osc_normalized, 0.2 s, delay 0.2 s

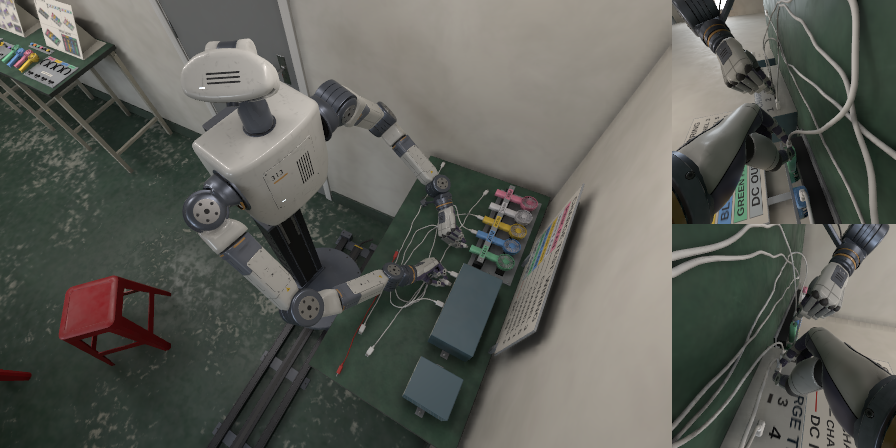R 530 193 55, 79 24 -57, -26 97 4, 3, tips 16 34 124, 16 60 125, 6 45 62, -10 43 55, -22 42 50. L 498 354 52, 84 11 -53, -18 98 -8, 1, tips 15 -36 124, 16 -58 125, 6 -45 62, -10 -43 56, -22 -42 51. Base. Camera 647 -280 1214, -41 30 -86, 73 68 -11

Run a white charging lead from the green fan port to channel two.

[0.023, 0.001, -0.002, -0.016, 0.002, 0.007, 1.00, 0.000, 0.000, 0.000, 0.000, 0.000, 0.000, 0.000, 0.000, 0.000, 0.000, 0.000, 0.000, 0.000, 0.000, 0.000, 0.019, 0.004, 0.000, 0.014, 0.003, -0.018, 1.00, 0.000, 0.000, 0.000, 0.000, 0.000, 0.000, 0.000, 0.000, 0.000, 0.000, 0.000, 0.000, 0.000, 0.000, 0.000, 0.000, 0.000, 0.000]
